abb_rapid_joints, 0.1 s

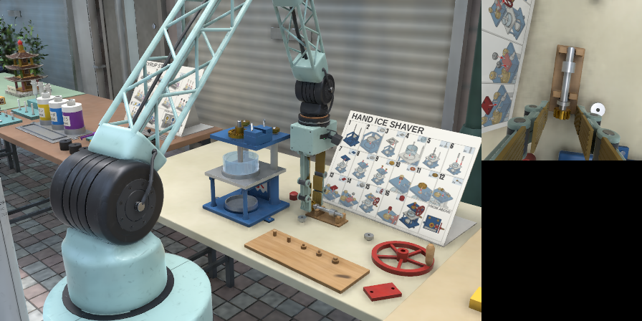R joints 82 44 108 0 28 -82, 130 -733 43, 0 0 -100, 1 100 0, 46. Torso joints 31. Base. Camera -679 415 686, 65 -68 -35, -73 -68 -3
MoveAbsJ [82.3,43.8,108.5,0.0,27.9,-81.8], vmax, fine, tool0;
g_MoveTo 45.5;
Set_torso [31.0];
Set_base [0.0,0.0,0.0];

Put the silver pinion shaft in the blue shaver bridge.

MoveAbsJ [82.4,43.7,108.9,0.4,27.2,-82.3], vmax, fine, tool0;
g_MoveTo 5.5;
Set_base [-0.2,0.0,0.0];
